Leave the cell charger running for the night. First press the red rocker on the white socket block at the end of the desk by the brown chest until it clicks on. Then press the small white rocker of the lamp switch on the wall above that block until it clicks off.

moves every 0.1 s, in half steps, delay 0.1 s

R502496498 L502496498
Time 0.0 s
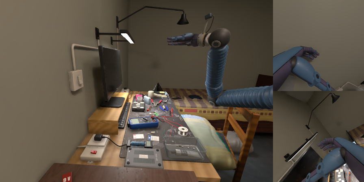C516 R546480435402507518518491598116t515473639i523611642m506611642r489611637e645573460 L449475249486502599599505514116t515527639i523389642m506389642r489389637e543573159

Rt508505502i500504499m500501500
Rt539529504i501518493m500510500r500505499
Rt567567490i502529487m499533495r498520496
Rt560599465i503539475m499541490r495534489
Rt514608447i502524483m498540481r493538480
Rt480577457i501512490m499525483r495524484
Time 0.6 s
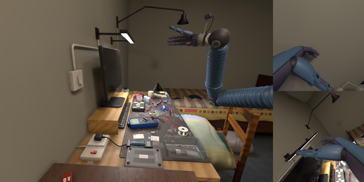C516 R545480435402507518518491598088t587541628i525643627m505644638r487634633e645573460 L449474249486502599599505514116t515527639i523389642m506389642r489389637e543572159

Ri501508492m499512490r498511490
Rt485511495i499501500m500501499r499506494
Rt495492507i492473520m499472517r500490509
Rt492474514i488426535m499405518r503438526
Rt480457513i492402523m502376471r507385499
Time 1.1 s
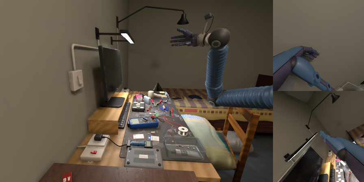C516 R545480435402507518518491598024t565615587i523650623m504659629r482658617e645573460 L449474249486502599599505514116t515527639i523389642m506389642r489389637e543572159

Rt465447501i497423505m503412443r508394447
Rt468458493i500466497m503468452r506445433
Rt479475492i500492498
Rt492492495i500495498m500499496
Rt496496498m500499497r500500496
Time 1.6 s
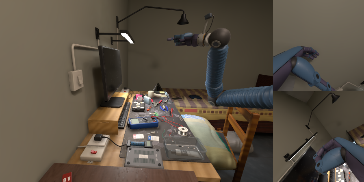C516 R545480435402507518518491598000t526552592i515550645m506535587r491531574e645573460 L449474249486502599599505514116t515527639i523389642m506389642r489389637e543572159

R502496496i500495498m500499497
R496498496t499498500i501496498m500499497
R488500494502498498500m500500497
R478504492504496496500m500500497e490504498
R468506488506494496500e484508496
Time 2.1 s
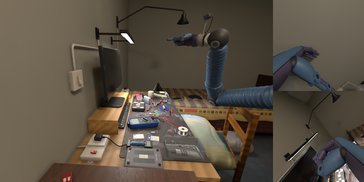C516 R544481435402508518517490598000t522548590i516542642m506534583r491531570e645573460 L449474249486502599599505514116t515527639i523389642m506389642r489389637e543572159

R456512484506492494500e482506496 L502498496
R446514480508490492500e482504496
R438518476510488492500e478504494
R430526472510486490500e474506494
R424532468512486488500e470506494
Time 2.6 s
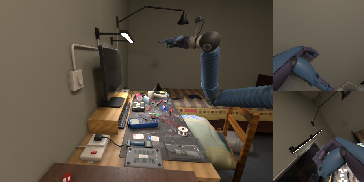C516 R531485431401513511509483598000t522547590i516542642m506534581r491531570e640573459 L449474249486502599599505514116t515527639i523389642m506389642r489389637e543572158

R418536462514484488500e468502494
R414540456516482488500e470502494
R410548450518482488500
R408552444518480488500
R406558440520480486500e460500490
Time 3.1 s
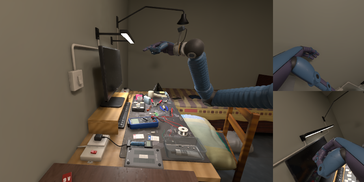C516 R508497420403524500493470595000t522547590i516542642m506534581r491531570e632573458 L449474249486502599599505514116t515527639i523389642m506389642r489389637e543572158

R406564436522478486500e464492494
R410570432524478486500e464492494
R414578428524478486500e462494492
R418580428524478486500e462492492
R424584426524476486500e464490492
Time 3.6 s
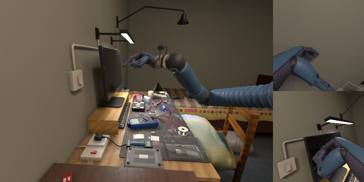C516 R484517403408537489471454584000t522547590i516542642m506534581r491531570e621571456 L449475249486502599599505514116t515527639i523389642m506389642r489389637e543573158

R432590428526476486500e466490492
R438592430526476488500e466490492
R446592434526478488500e466488492
R454592438526478488500e468486492
R460588444524478488500e470486492
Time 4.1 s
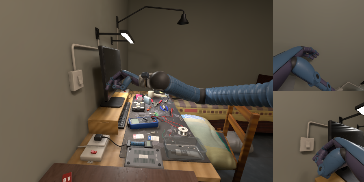C516 R466542384416552481450442564000t522547590i516542642m506534581r491531570e612568454 L449475249486502599599505514116t515527639i523389642m506389642r489389637e543573158

R466588450524480488500e470486492
R474584456524482490500e472486492
R480578462522482492500e476490492
R484572468518484492500e478488494
R488566472516486492500e478488494
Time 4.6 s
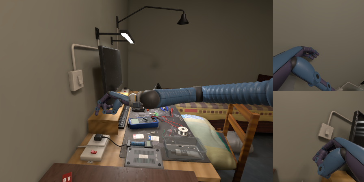C516 R457567372425564480435436540000t522547590i516542642m506534581r491531570e606564453 L449475249486502599599505514116t515527639i523389642m506389642r489389637e543572158

R492554478516488494500e482490494
R496546482514488494500e486492496
R498538488510490494500e488494496
R498528492508494496500e488498496
R500514494506496498500e490498496
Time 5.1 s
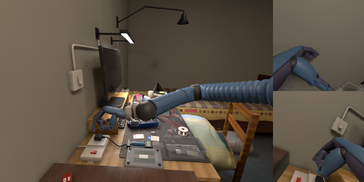C516 R455582367431570481427436524000t522547590i516542642m506534581r491531570e602560452 L449475249486502599599505514116t515527639i523389642m506389642r489389637e543572158

R502506494e492500496
hold
hold
hold
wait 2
R502492498
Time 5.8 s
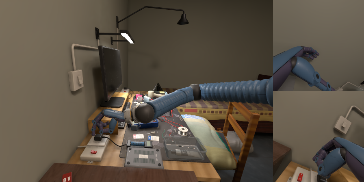C516 R455585366433572482426436521000t522547590i516542642m506534581r491531570e602560452 L449475249486502599599505514116t515527639i523389642m506389642r489389637e543572158

R502490496
hold
hold
hold
R500520490
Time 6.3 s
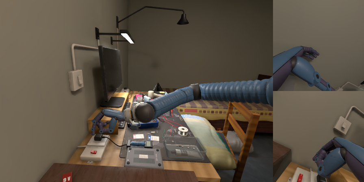C516 R455584366432572482426436521000t522547590i516542642m506534581r491531570e601559452 L449475249486502599599505514116t515527639i523389642m506389642r489389637e543572158

R496544480500502500500
R494562480
R496562486e488538480
R500550492e494528486
R502532496e496522490
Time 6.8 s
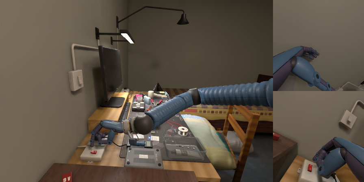C516 R454598362432572482426436522000t522547590i516542642m506534581r491531570e600567449 L449475249486502599599505514116t515527639i523389642m506389642r489389637e543572158

R502524500500502500500e496518490
R502522498e496516492
R500516498
R500518498
Ri500498500
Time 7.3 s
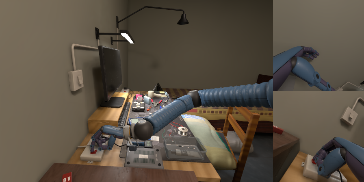C516 R454603362432571483427435522000t522547590i516544642m506534581r491531570e600570447 L449474249486502599599505514116t515527639i523389642m506389642r489389637e543572158

R498514498
R494498500
R490478500i500496500
R490448504502500500500
R500416510502500504500i500499500e496464510
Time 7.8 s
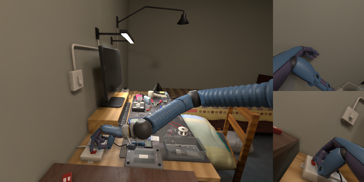C516 R452601362432572483427436522000t522547590i516541643m506534581r491531570e599570447 L448475249486502599599504514116t515527639i523389642m506389642r489389637e543573159

R518400522506500508500i500502500e512454522
R530400536508502512500e528456528
R540412548510502512500i500501500e542462532
R544418556510502512500e552460534
R550426560508502512500e560460534
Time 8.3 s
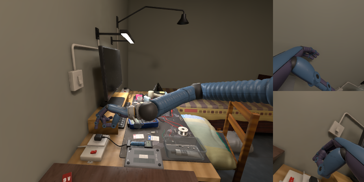C516 R458578372426567489433429519000t522547590i516542642m506534581r491531570e605559454 L449474249486502599599505514116t515527639i523389642m506389642r489389637e543572158

R552426560508502512500
R550430556508502512500
R542434548508502510500
R530450532506502506500
R518464518504502504500
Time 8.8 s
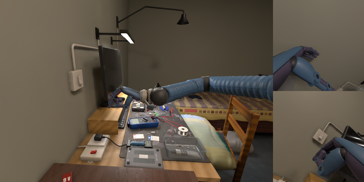C516 R470560387420560494440421515000t522547590i516542642m506534581r491531570e622548463 L449474249486502599599505514116t515527639i523389642m506389642r489389637e543572158

R508480506
R502490502500500502500
R502496500
hold
Ri500501500
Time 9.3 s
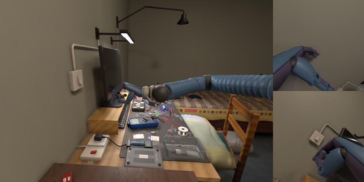C516 R471557389419558495442420514000t522547590i516542642m506534581r491531570e626546464 L449475249486502599599505514116t515527639i523389642m506389642r489389637e543572159

Rt508506505i498518505m500500503r500500502
Rt525526510i496558504m498514542r500498520
Rt535543507i500589488m497569566r497530561
Rt531552495i509586471m495625535r492596560
Rt516546483i510553471m498617489r492622520
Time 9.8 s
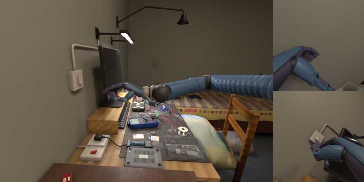C516 R471557389419558495442420514002t556582601i514620641m503578644r489544621e626546464 L449475249486502599599505514116t515527639i523389642m506389642r489389637e543572158

Rt501528485i510525480m502563470r494595476
Rt494512493i506507494m503512490r499529484
Rt495500502i504496504m502486511r500504496
Rt496491511i503487512m500433528r502471518
Rt490483517i503474520m501379495r506405512
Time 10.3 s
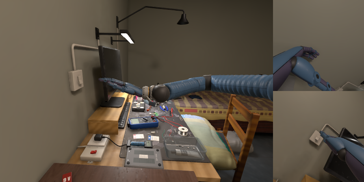C516 R471557389419558495442420514022t562617588i527653620m504656632r482653622e626546464 L449475249486502599599505514116t515527639i523389642m506389642r489389637e543572158

Rt479478517i502470519m501388440r509378462
Rt478481513m500440426r507417422
Rt486492502i500488505
Rt493495501
Rm500501492r500501494
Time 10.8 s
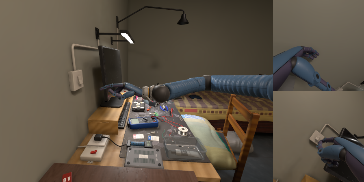C516 R471557389419558495442420514000t537593607i530619641m505529574r492528564e626546464 L449475249486502599599505514116t515527639i523389642m506389642r489389637e543572158

R498494498
R482482498t499499500m500501496
R466468498
R454464500502500500500e454502486
R448466502e450502484
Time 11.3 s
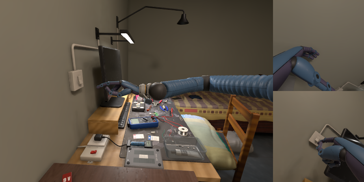C516 R466553389419558495442420514000t534590607i530618642m505530568r492529561e622546463 L449475249486502599599505514116t515527639i523389642m506389642r489389637e543572158

R446474500e448506482
R446482500
R454488500
R464492500
R474498500 L504496498
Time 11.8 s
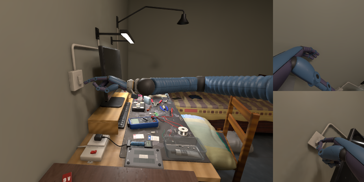C516 R452549390419559496442420514000t534590607i530618642m505530567r492529561e611547459 L449475249486502599599505514116t515527639i523389642m506389642r489389637e543573158

R478504500
R478506500
R478506498
R480508500i500502500
R488510500
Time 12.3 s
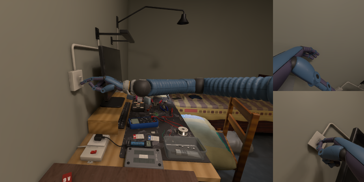C516 R448549390417556496444418514000t534590607i529613643m505530567r492529561e608550457 L450474249486502599599505514116t515527639i523389642m506389642r489389637e543573159

R508510498i501505499
R532508498i501507498e518482510 L500498498
R566502496e542476520
R596498494i500501500e562476526
R606506492i500499500e570480526 L508494496
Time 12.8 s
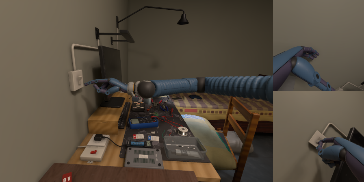C516 R456552390418558496442419514000t534590607i530620641m505530567r492529561e612548459 L448475249486502599599505514116t515527639i523389642m506389642r489389637e543572158

R596506494e566480522
R572506494i500499500
R546502496
R522500496
hold
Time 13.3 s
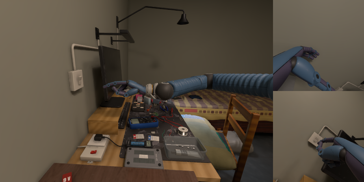C516 R476554389419558496442420514000t534590607i530618642m505530567r492529561e628543465 L449475249486502599599505514116t515527639i523389642m506389642r489389637e543572158

L504496498
hold
hold
R502496498
hold
hold
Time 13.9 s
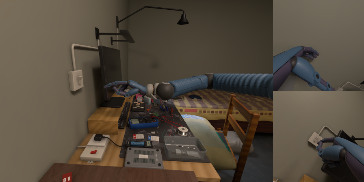C516 R476554389419558496442420514000t534590607i530618642m505530567r492529561e629543465 L449475249486502599599505514116t515527639i523389642m506389642r489389637e543572158

hold
hold
hold
hold
hold
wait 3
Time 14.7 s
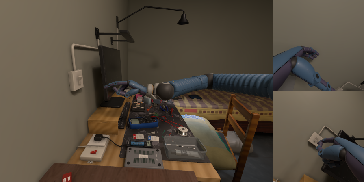C516 R476554389419558496442420514000t534590607i530618642m505530567r492529561e629543465 L449475249486502599599505514116t515527639i523389642m506389642r489389637e543572158

hold
hold
hold
hold
hold
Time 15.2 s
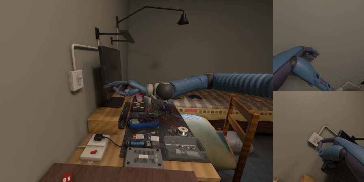C516 R476554389419558496442420514000t534590607i530618642m505530567r492529561e629543465 L449475249486502599599505514116t515527639i523389642m506389642r489389637e543572158

done
